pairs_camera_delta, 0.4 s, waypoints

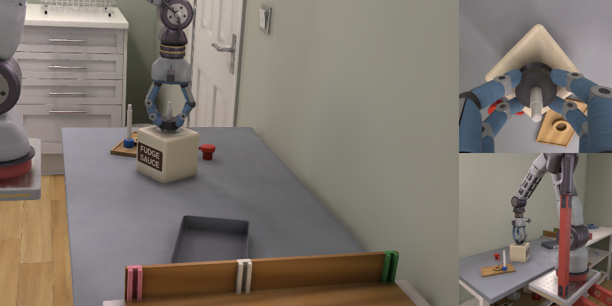R -143 -82 1605, -7 94 33, -99 -4 -10, 30, tips 19 -22 146, 18 24 146, -18 23 146, -18 -21 146. Camera 600, 7 -94 -33

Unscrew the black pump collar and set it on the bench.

position x=+0 y=+0 z=+0 rotation rx=+0.1 ry=+0.1 rz=-0.1 grip=-12 thumb thumb_x=+0 thumb_y=+0 thumb_z=-1 index index_x=+0 index_y=+1 index_z=+0 middle middle_x=+0 middle_y=+1 middle_z=+0 ring ring_x=+0 ring_y=+0 ring_z=-1
